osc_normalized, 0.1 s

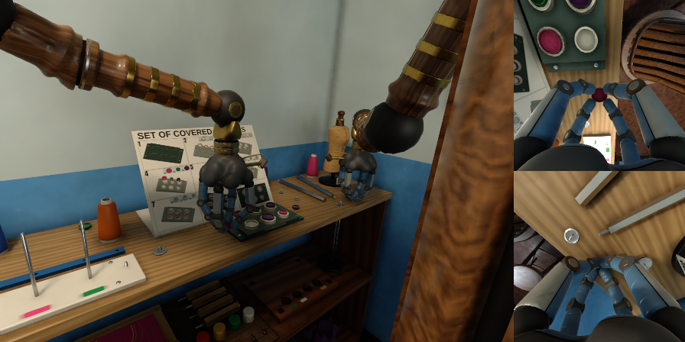R 572 -499 22, 0 0 -100, 26 -96 0, 7, tips 0 -13 179, 14 0 179, 0 14 180, -15 0 180. L 481 53 66, 0 0 -100, -62 -79 0, 28, tips 0 24 179, 24 0 179, 0 -24 179, -24 0 179. Base. Camera -100 281 392, 84 -45 -29, -46 -89 4

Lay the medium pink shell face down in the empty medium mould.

[-0.001, -0.004, -0.001, 0.000, 0.000, 0.000, 1.00, 0.000, 0.000, 0.000, 0.000, 0.000, 0.000, 0.000, 0.000, 0.000, 0.000, 0.000, 0.000, 0.049, -0.127, 0.006, 0.000, 0.000, 0.000, 0.87, 0.000, 0.000, 0.000, 0.000, 0.000, 0.000, 0.000, 0.000, 0.000, 0.000, 0.000, 0.000, 0.000, 0.000, 0.000]
